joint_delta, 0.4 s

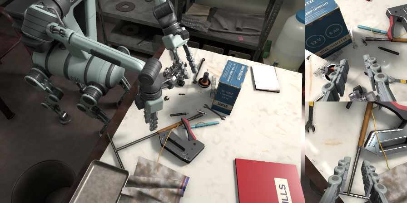R joints -53 142 29 60 -47 78 -46, 646 -434 87, 0 0 -100, 74 -68 0, 24. L joints 122 -8 -125 67 -73 41 48, 710 -184 129, 57 -28 -77, -44 -90 0, 33. Torso joints 214. Camera 825 -869 793, -23 58 -78, 93 37 0

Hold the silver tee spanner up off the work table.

R490500500499500491499500 L500501501501498500502500
